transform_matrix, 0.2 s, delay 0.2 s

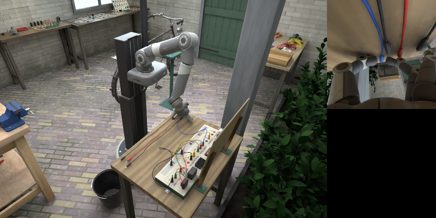R 420 33 9, 8 57 -82, -93 33 13, 20, tips 0 -23 157, 30 121 160, 0 21 160, -30 125 157. Base. Camera 973 -1177 1039, -43 68 -59, 84 54 1
matrix: -0.346 -0.935 0.081 0.420 -0.756 0.329 0.566 0.033 -0.556 0.134 -0.820 0.009; gripper: 0.020; thumb: 0.000 -0.023 0.157; index: 0.030 0.121 0.160; middle: 0.000 0.021 0.160; ring: -0.030 0.125 0.157
base: 0.000 0.000 0.000

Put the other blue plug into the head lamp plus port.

matrix: -0.348 -0.934 0.079 0.419 -0.757 0.330 0.565 0.033 -0.554 0.136 -0.822 0.008; gripper: 0.012; thumb: 0.000 -0.019 0.158; index: 0.030 0.125 0.156; middle: 0.000 0.017 0.160; ring: -0.030 0.124 0.157
